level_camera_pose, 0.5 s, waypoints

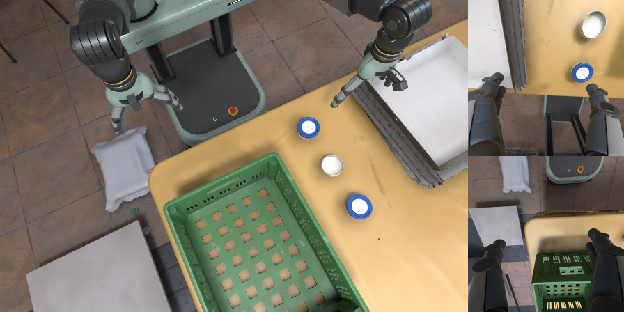R -236 616 327, 0 100 0, 90 0 44, 126, tips 0 -75 146, 12 74 147, -12 74 147. L 281 690 420, 0 100 0, -90 0 -44, 126, tips 0 75 145, 12 -74 147, -12 -74 147. Camera 857, -6 94 34, 100 6 0
R441654332500600500590500544126t500500500i500500500m500500500 L570673355500600500410500456126t500500500i500500500m500500500

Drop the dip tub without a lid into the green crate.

R461653330502600493591501542097t500517499i500480499m500480499 L578673361
